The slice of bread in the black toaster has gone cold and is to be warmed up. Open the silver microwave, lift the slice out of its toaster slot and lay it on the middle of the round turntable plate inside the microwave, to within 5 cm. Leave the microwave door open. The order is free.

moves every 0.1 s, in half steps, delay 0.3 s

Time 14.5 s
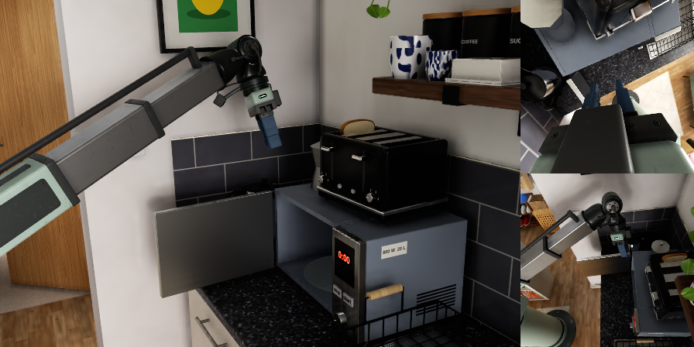C514 R509558542527595485521479404031e473515536

R590438501512482506500
R585436502514482505500
R577442501512484506500
R564452501509486505500
R547464502508490504500
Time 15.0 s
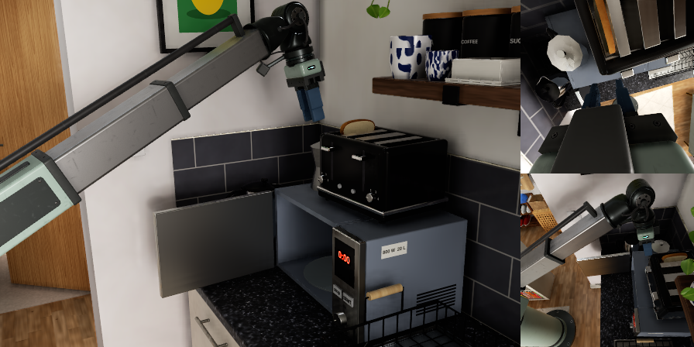C514 R532542543523597500537492408031e498499530

R531474501505494504500
R517488502
R506496501
hold
hold
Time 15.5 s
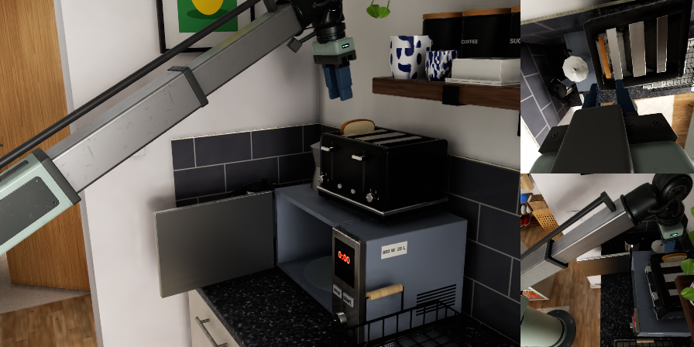C514 R546531543518598509546500411031e516487526

R509516505500498500497
R521532511498498501496
R531546517498498504500
R532552518498498504500
R527552515500498503497
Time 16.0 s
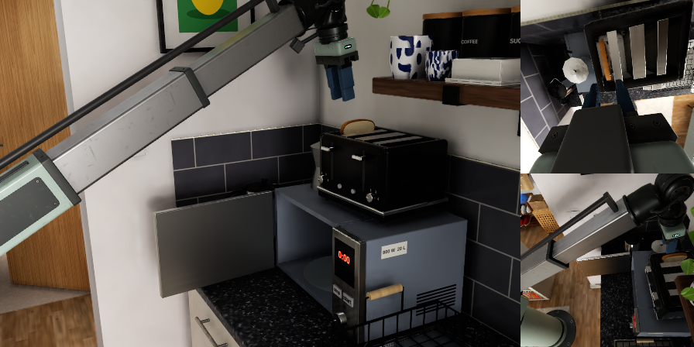C514 R547533544518598509547500412031e517487527

R517550509
R509542505
R505532504500500500497
R504518502
R503508500500500500497
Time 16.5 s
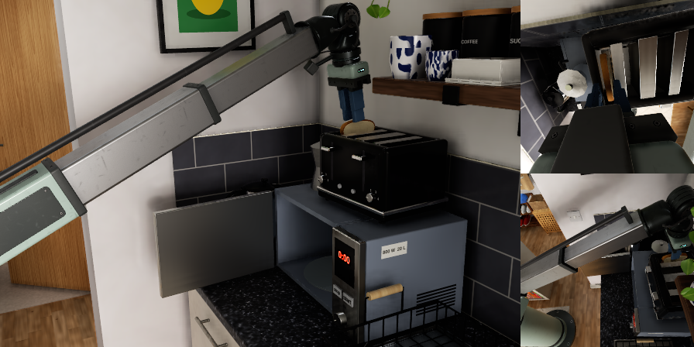C514 R554546548515598509548500412024e525498531

hold
R500500500500500500497
hold
R500500500500500500497
hold
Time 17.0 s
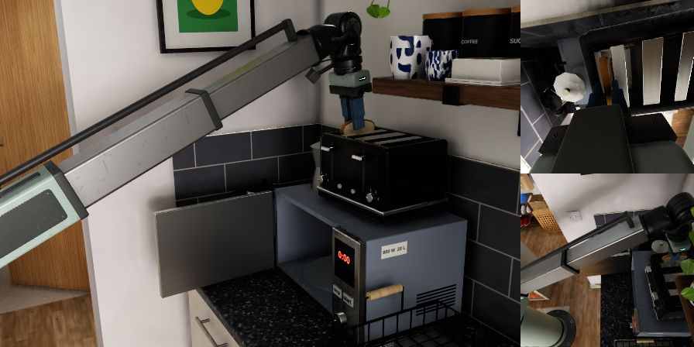C514 R554550548515598509548500412015e526503531

R500500500500500500497
hold
hold
hold
R500496500
